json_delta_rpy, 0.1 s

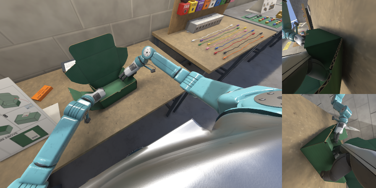R 599 -167 45, 42 14 -90, -14 99 9, 47, tips 16 20 124, 21 85 125, 4 81 125. L 579 55 35, 81 18 -56, -18 98 5, 0, tips 17 -42 124, 20 -54 126, 4 -52 124. Base. Head -28 56. Camera 149 -33 522, 49 -26 -83, -47 -88 0

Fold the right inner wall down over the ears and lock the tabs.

{"right": {"position": {"x": 0.1, "y": -0.8, "z": -3.0}, "rotation": {"roll": -0.3, "pitch": -0.7, "yaw": -0.1}, "grip": 0.41, "thumb": {"thumb_x": 0.0, "thumb_y": 2.2, "thumb_z": 0.0}, "index": {"index_x": 0.0, "index_y": -1.6, "index_z": 0.0}, "middle": {"middle_x": 0.0, "middle_y": -2.2, "middle_z": -0.3}}}
